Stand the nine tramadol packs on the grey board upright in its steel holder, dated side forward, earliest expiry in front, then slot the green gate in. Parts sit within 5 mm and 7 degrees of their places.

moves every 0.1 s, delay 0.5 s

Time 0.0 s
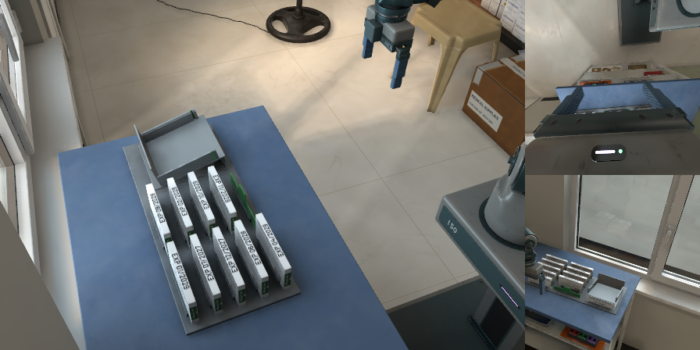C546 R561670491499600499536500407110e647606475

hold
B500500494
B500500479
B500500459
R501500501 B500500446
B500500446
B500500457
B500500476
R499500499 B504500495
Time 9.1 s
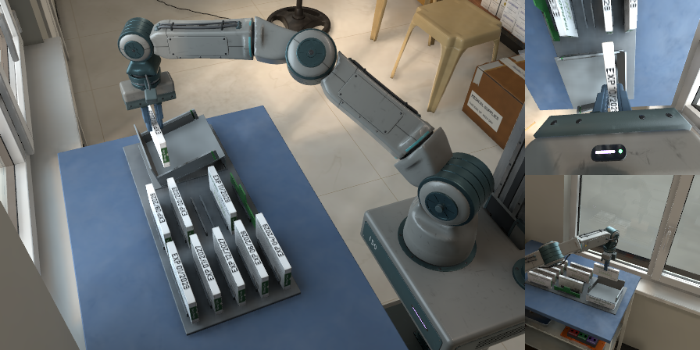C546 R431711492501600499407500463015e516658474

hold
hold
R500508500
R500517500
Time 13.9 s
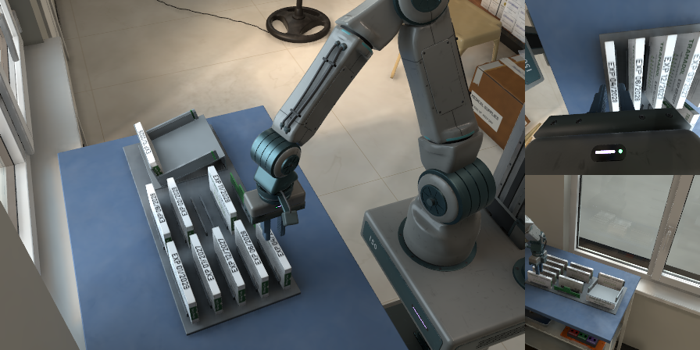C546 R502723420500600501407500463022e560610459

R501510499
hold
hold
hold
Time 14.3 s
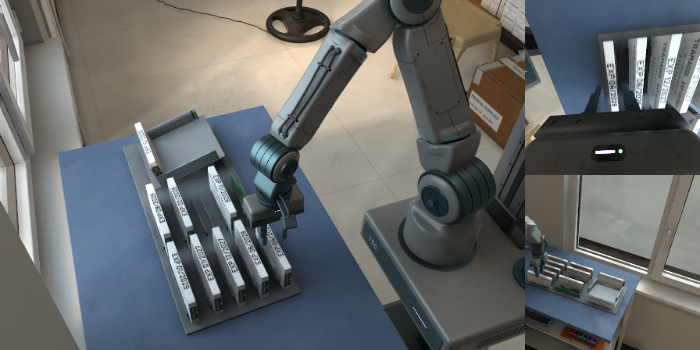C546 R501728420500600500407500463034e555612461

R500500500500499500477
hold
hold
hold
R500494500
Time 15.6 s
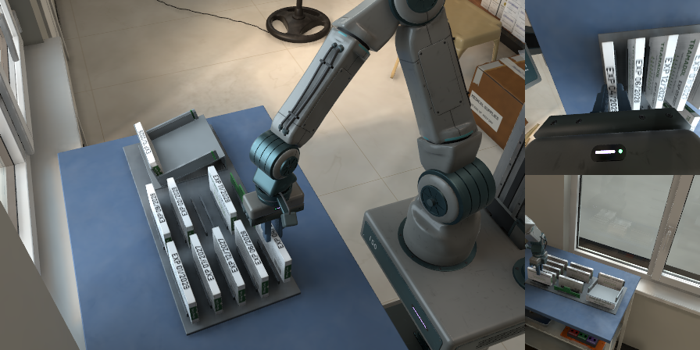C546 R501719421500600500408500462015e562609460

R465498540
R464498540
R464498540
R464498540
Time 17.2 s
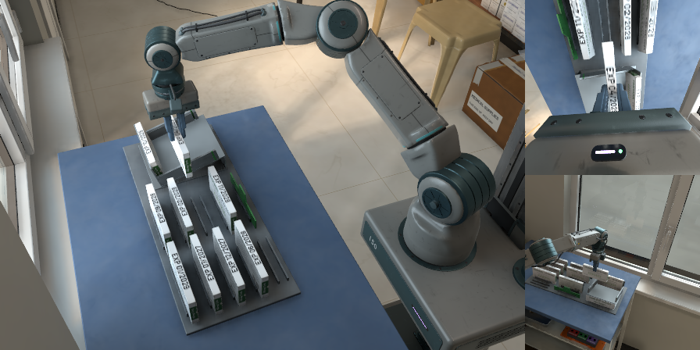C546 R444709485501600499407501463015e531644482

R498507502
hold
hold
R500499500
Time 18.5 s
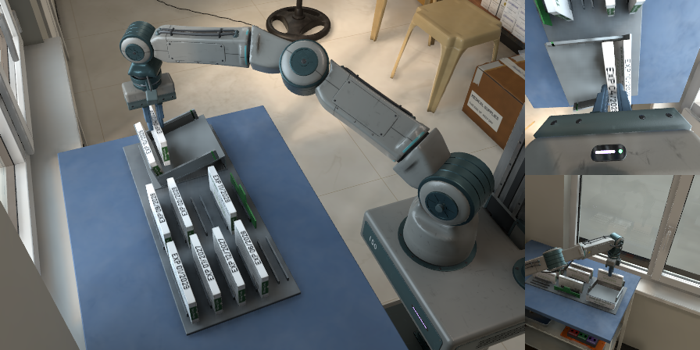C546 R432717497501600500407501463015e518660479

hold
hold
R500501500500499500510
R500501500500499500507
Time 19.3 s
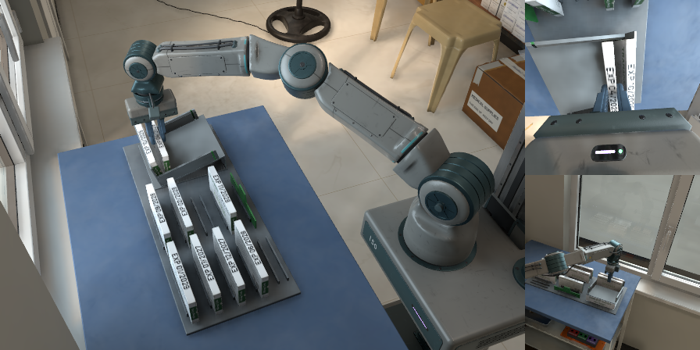C546 R432727497501600500407501463015e518663481

R500476498
R502463493
R504458485
R508469470
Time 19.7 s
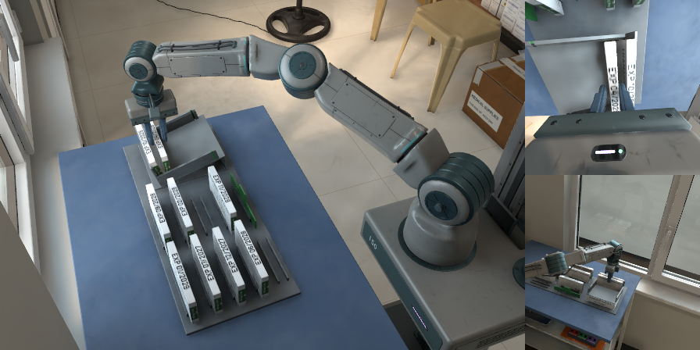C546 R432727497501600500407501462022e518663481

R511486455
R513498448
R513502446
R513504446e510478491
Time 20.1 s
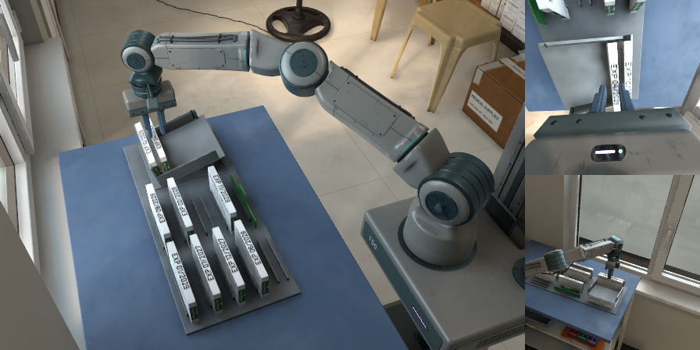C546 R432716495501600500407501462022e519657478

R513504446e507480488
R513504445
R513504446
R513504447
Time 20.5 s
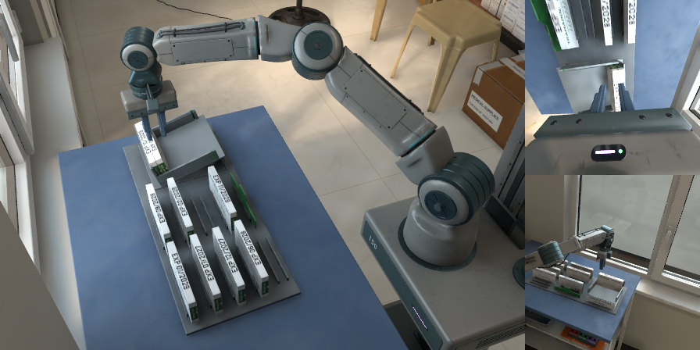C546 R437710477501600501407501462022e526646477

R513504447
R513504446
R512504446
R512504446
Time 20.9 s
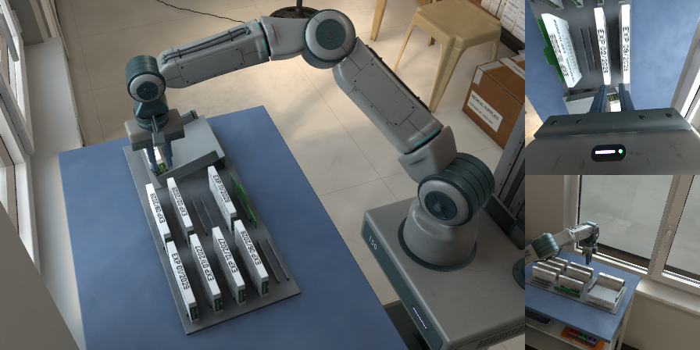C546 R442712453500600501407501462022e528638472

R512505446
R512507448
R511511453
R508516467
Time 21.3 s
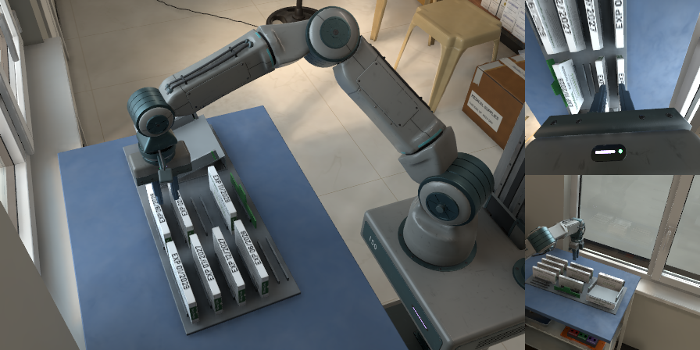C546 R448713431501600501407501462022e526634464

R505518482
R502512494
hold
hold
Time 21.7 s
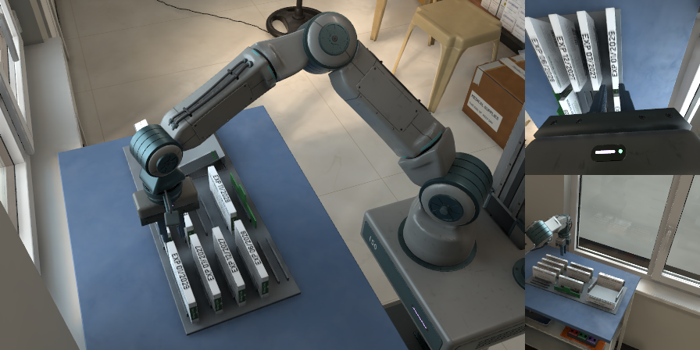C546 R453716408501600501407501462022e523633455

hold
R500506500500500500512
R500512500
R501517500
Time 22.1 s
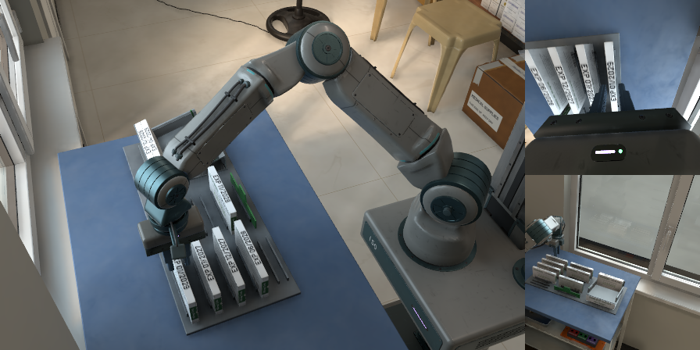C546 R455722401501600501408501462022e521635453

R501518500
R501515500
R500512501
R500507501
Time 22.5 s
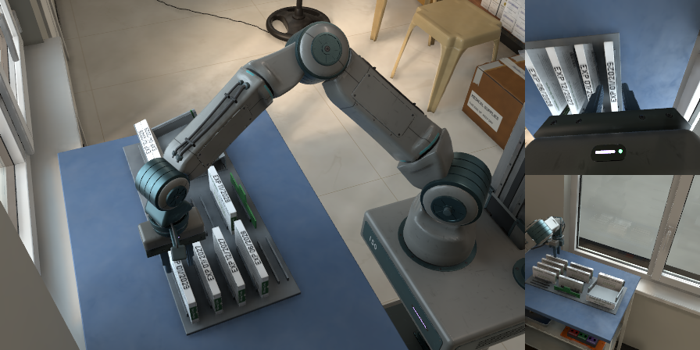C546 R455724401501600501407501462034e520636453

hold
hold
R500499500500500500477
hold
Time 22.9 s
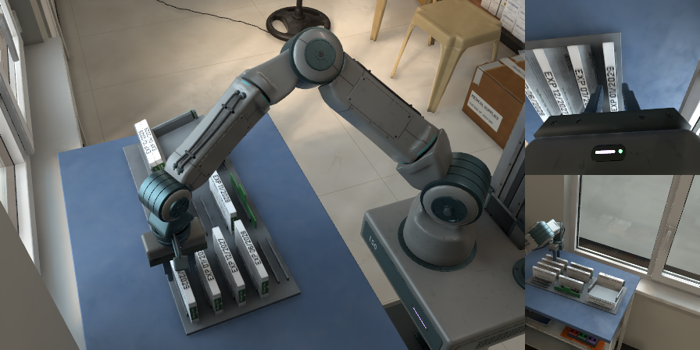C546 R456731401501600501408501462034e518638454

hold
hold
R500498500
R500489500
R500476500
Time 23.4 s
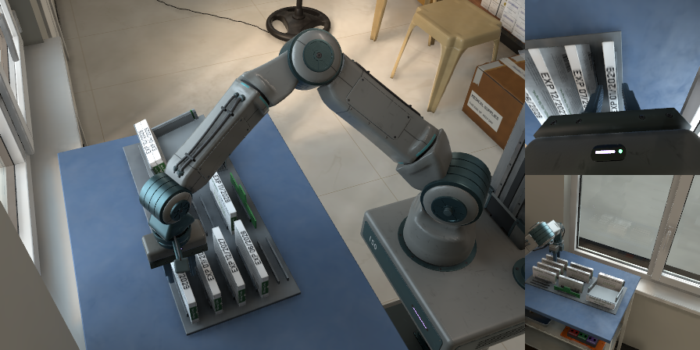C546 R455731401501600501408501462017e518638454

R501462500
R500454501
R498452509500496500500
R496456521500489500500
R494471537501478500500
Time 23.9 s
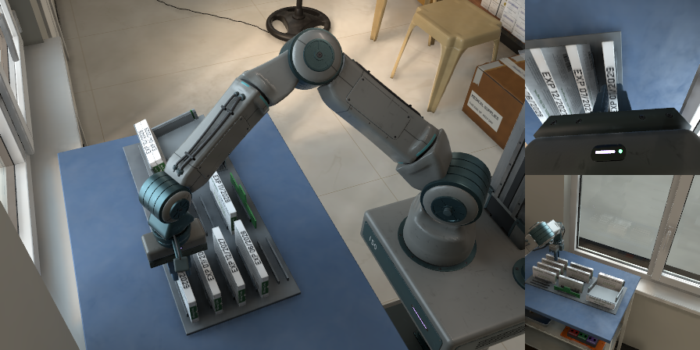C546 R455728401501600500408501462015e519636454

R492487546501469499500
R490497547501463499500
R491500544500461499500
R492500541500461500500
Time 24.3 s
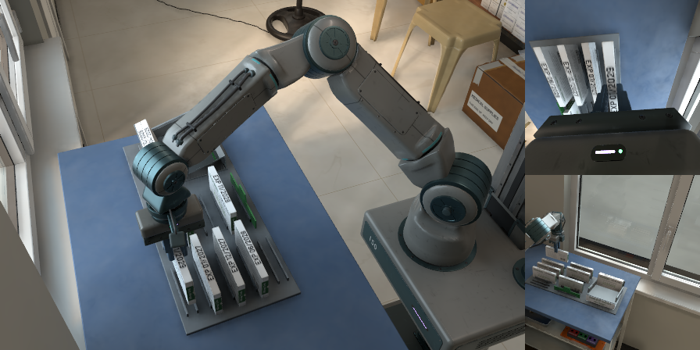C546 R455709404500600501409501458015e525630455

R493500538501461500500
R493500536501461500500
R493500534501461499500
R493499534501461499500
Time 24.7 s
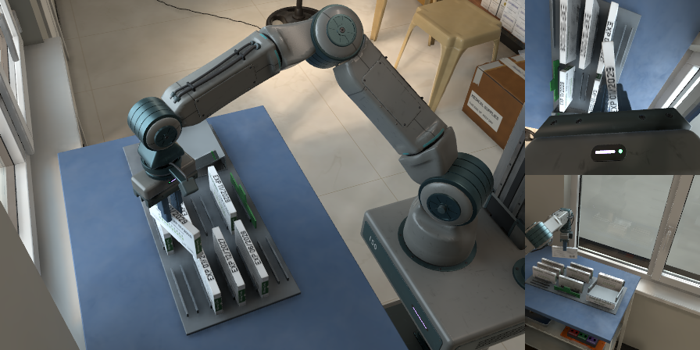C546 R451704422500600501438501422015e528635467

R493499533501461499500
R493500533500461500500
R493500534500461500500
R494500534501461500500
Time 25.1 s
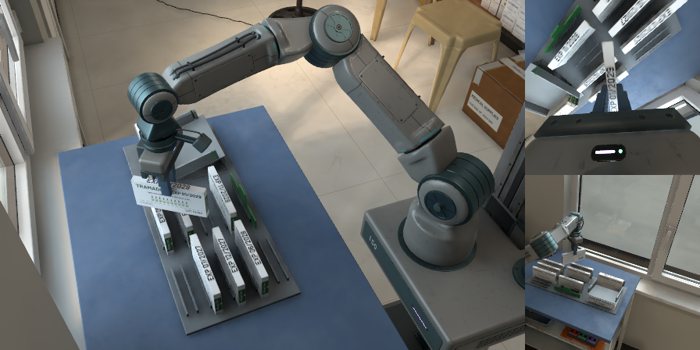C546 R448704439500600501490501400015e528641476

R493499533501461500500
R493499534501461499500
R493499536500461499500
R493499538500461499500
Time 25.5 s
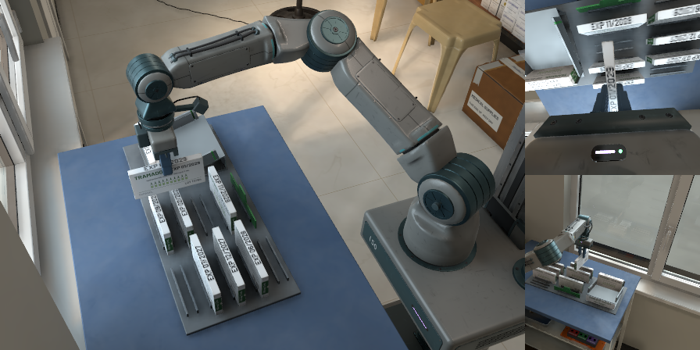C546 R445704453500600500546500411015e529648482

R492499540501462500500
R491500543501462500500
R491501544501462500500
R491511543500465500500
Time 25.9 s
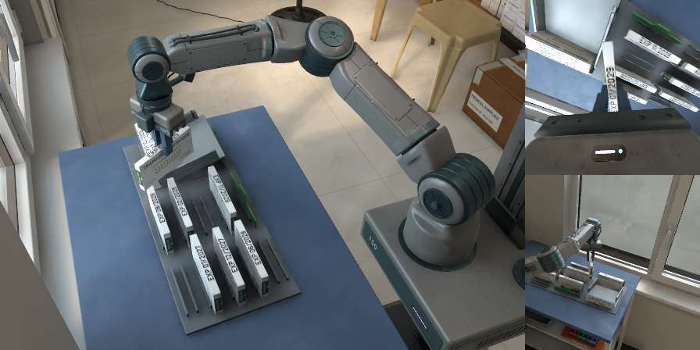C546 R442704468500600500587500450015e528654486

R492520538501471500500
R495525524501483500500
R497523510
R499514502
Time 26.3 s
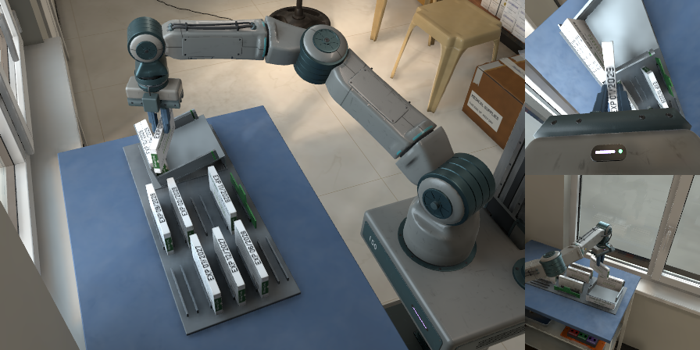C546 R439704485500600500600500504015e525659486

R500506500
hold
hold
R500507500499500499500
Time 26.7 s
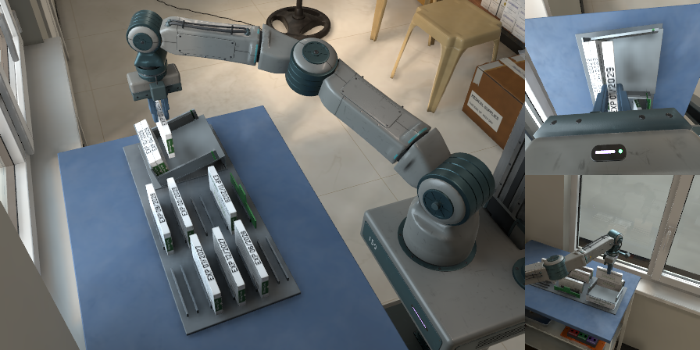C546 R436712498500600500593500537015e522666487

R500515500498500499500
R499521499
R499521499e502506504
R500518499e502503503
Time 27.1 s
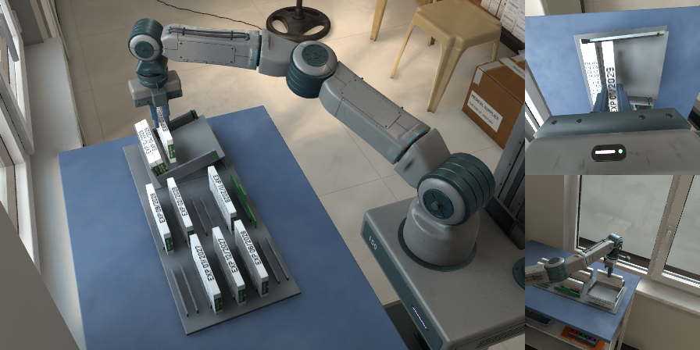C546 R436715499500600500593500537015e523667488

R500513500e501502502
R500507501e501501501
Re501499500
hold
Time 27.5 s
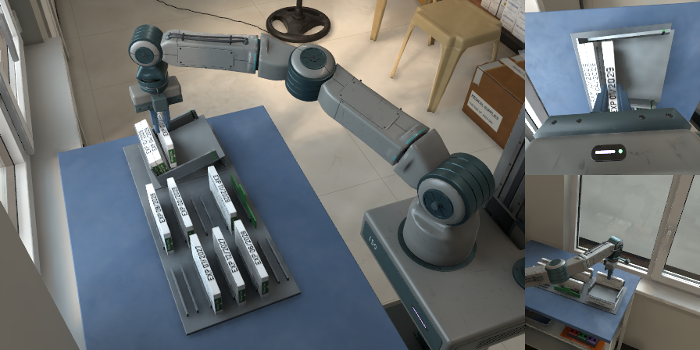C546 R436722498501600498593499537015e522670489

hold
R500500500500500500510
R500500500500500500507
hold
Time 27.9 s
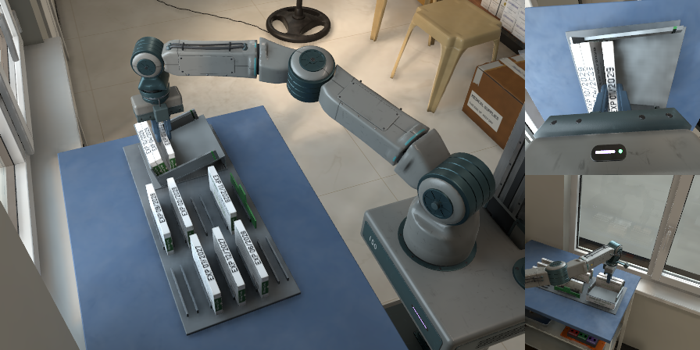C546 R436726498501600498593500537015e523671489

hold
R500498500
R500489499
R502479497
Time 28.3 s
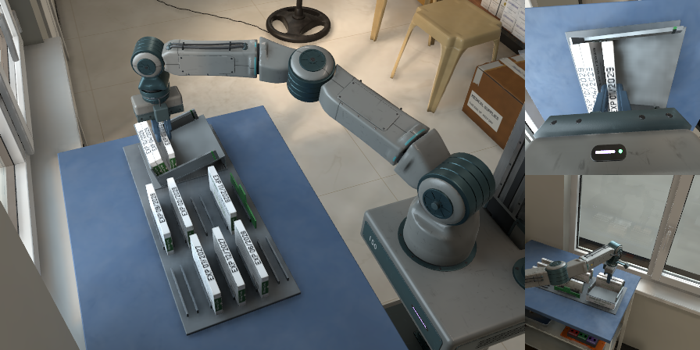C546 R436726499501600498593500537025e523671489

R511474487
R522477476
R531486467
R535496462500500500500
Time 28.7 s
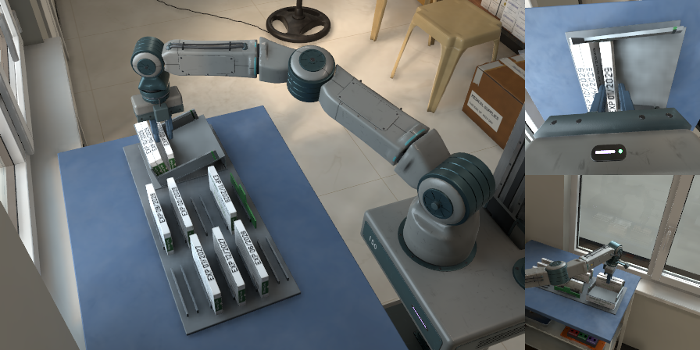C546 R436726499501600498593500537022e523670489

R537502460501500500500
R538502459
R538502458500500499500
R537503459
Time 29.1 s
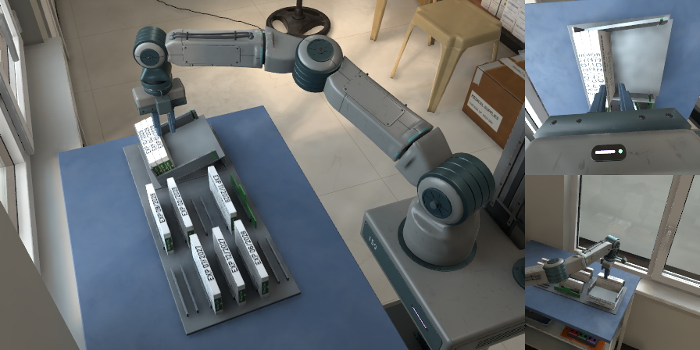C546 R442716492500600499593500537022e531661493

R535506461
R532509464
R523515474
R513518486
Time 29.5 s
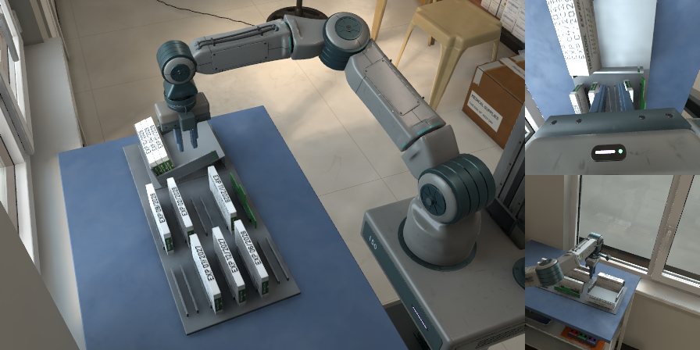C546 R457715475500600500593500537022e543653498

R505513495
R502504499500500500500
hold
hold
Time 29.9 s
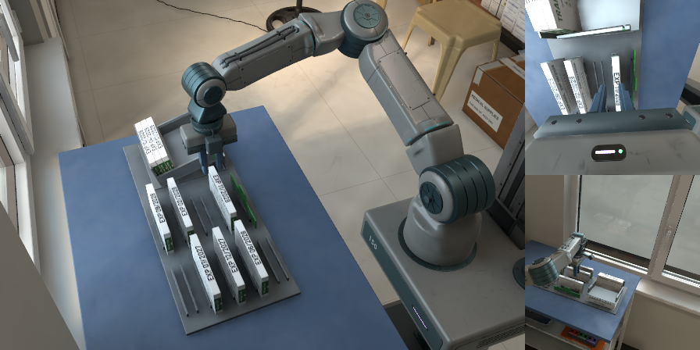C546 R471718459500600501593500538022e549649499

R499509500499500500512e498509504
R499518500498500500500
R500521500
R500518500
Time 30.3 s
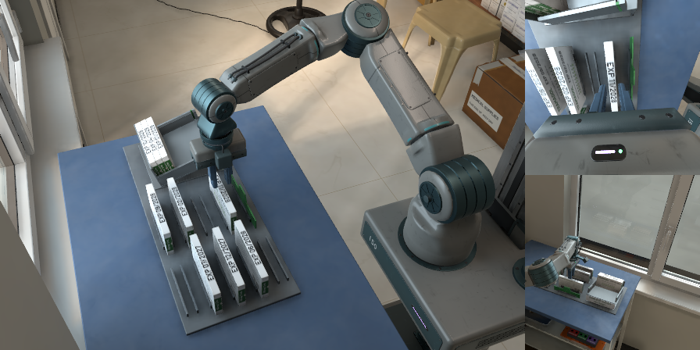C546 R473722457500600501593500537022e549650500

R500511500
hold
R500500500
hold
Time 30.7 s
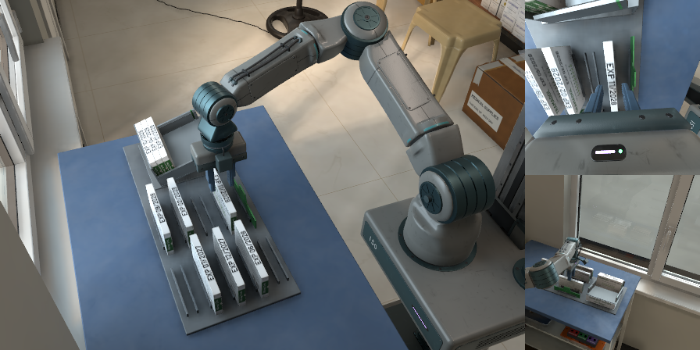C546 R473727457500600499593500537034e548654502

R500499500500500500477
hold
hold
hold
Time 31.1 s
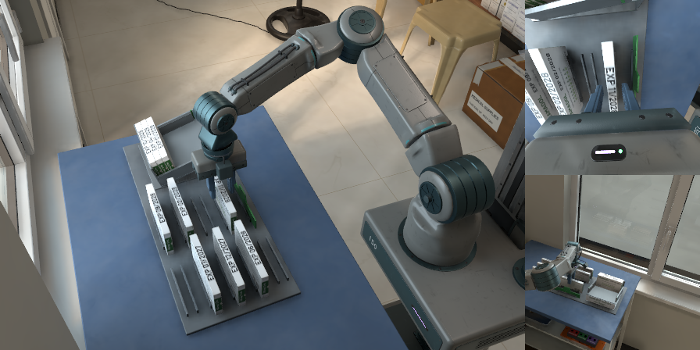C546 R473731457500600499593500537034e548655502

R500498500
R500488500
R500476500
R500462500
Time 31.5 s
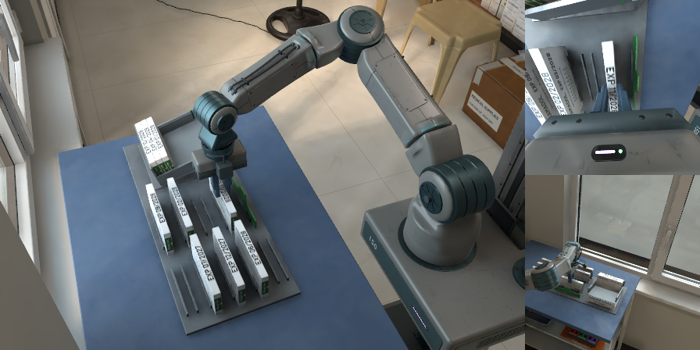C546 R473731457500600499593500537015e548655502

R498453502500502500500
R492457509500513500500
R486467517499525500500
R483480521499534500500e497491492
R484490521500538500500
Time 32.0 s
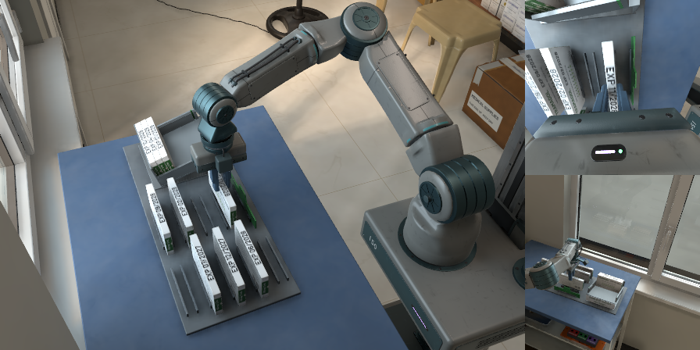C546 R473721458500600499593501537015e549650500

R485495519500539500500
R486497518500540500500
R487498517500540500500
R487498517500539500500
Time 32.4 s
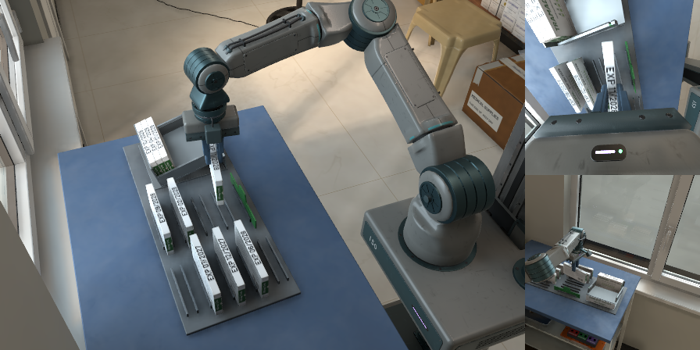C546 R468707464500600498600500506015e550644497

R487497516499539500500
R488497516500539500500
R489498515500540500500
R488498515500540500500
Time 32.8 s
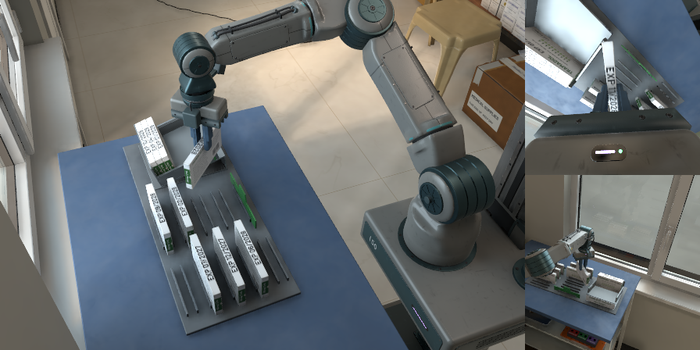C546 R462706471499600498587499450015e548641493

R488498516500539500500
R488498516500539500500
R488498515499540500500
R488497516499540499500
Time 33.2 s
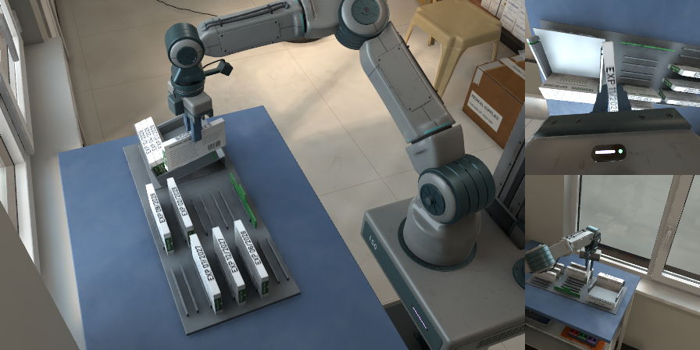C546 R457705478499600498545499411015e545639489

R488497517500539499500
R487498517500539499500
R486499518500539500500
R484501520500539500500
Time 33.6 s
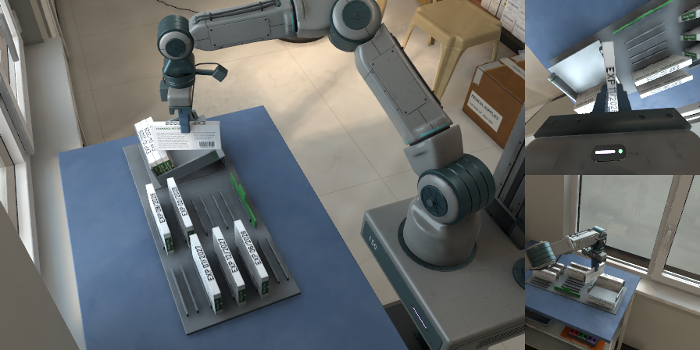C546 R451704485499600498488498401015e540639486

R484509521500538499500
R484517520500535499500e479527500
R489523514500522499500
R495523507500508500500
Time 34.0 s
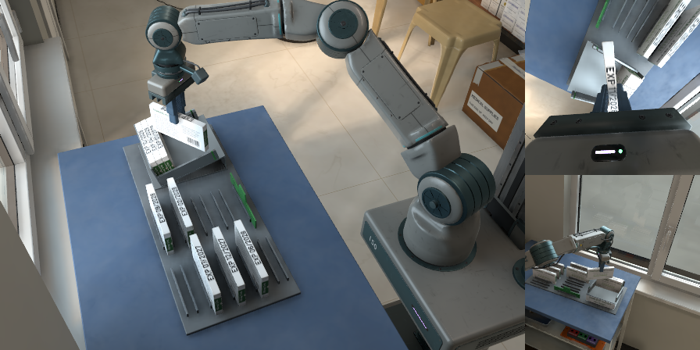C546 R446704492500600498435498424015e534642483

R499514502
hold
hold
hold
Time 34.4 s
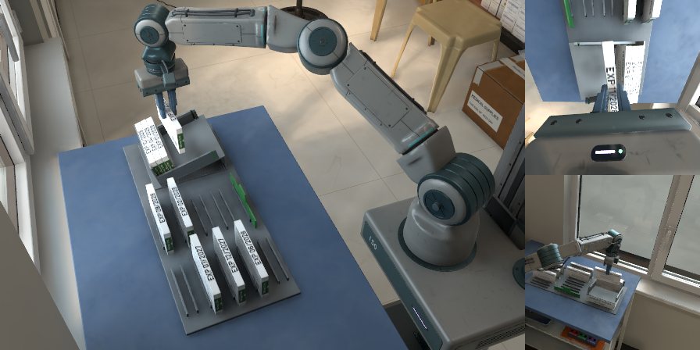C546 R440710500501600498407500462015e526652482

hold
hold
hold
R501499501
hold
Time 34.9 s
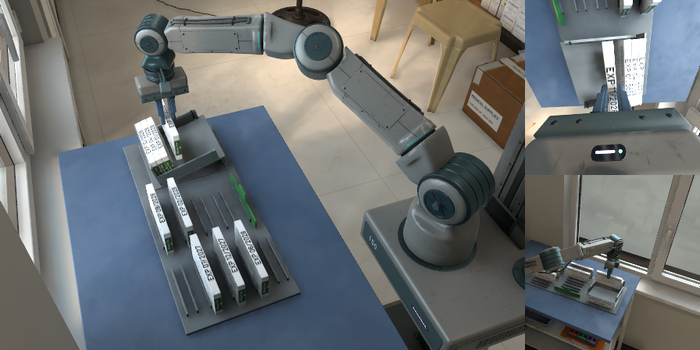C546 R439714500501600498407500463015e526653483

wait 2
R499508499501500500500
R499516499502500500500
R499521499
R499520500
R499517500500500501500
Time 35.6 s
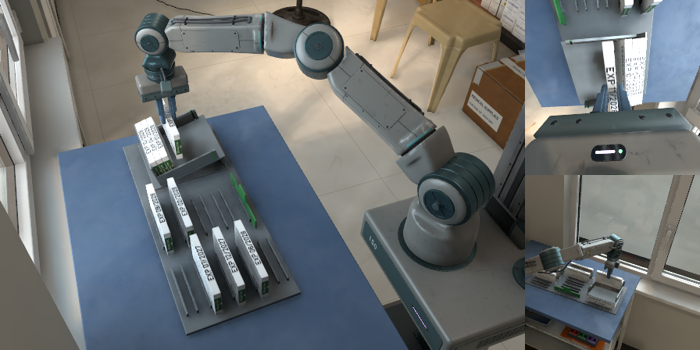C546 R440714501501600498407500463015e526653483

R499513499
R500507499
hold
hold
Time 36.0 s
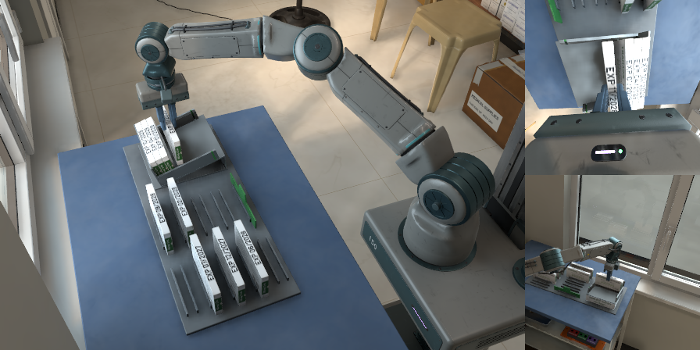C546 R439720500501600500407501463015e525655484

R500500500500500500510
R500500500500500500507
hold
hold
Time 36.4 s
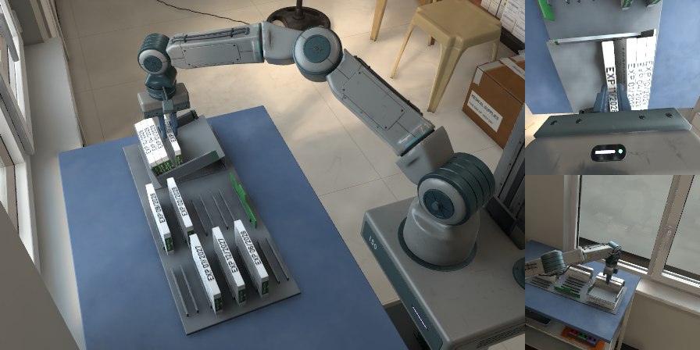C546 R439725500500600500407500463015e526656485

R500498500
R500489500
R500479497
R500476483
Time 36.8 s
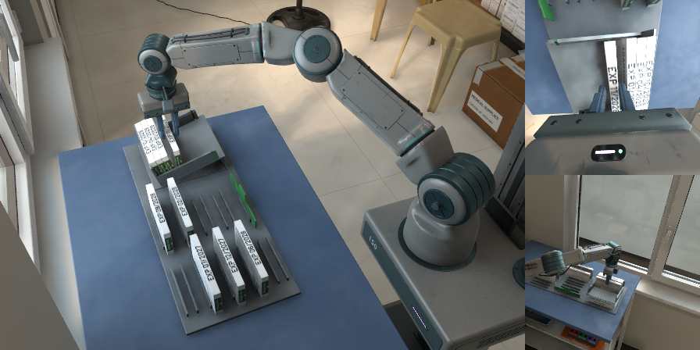C546 R439725500500600499407500463022e526657485

R500479468
R500489455
R500499449
R499506446
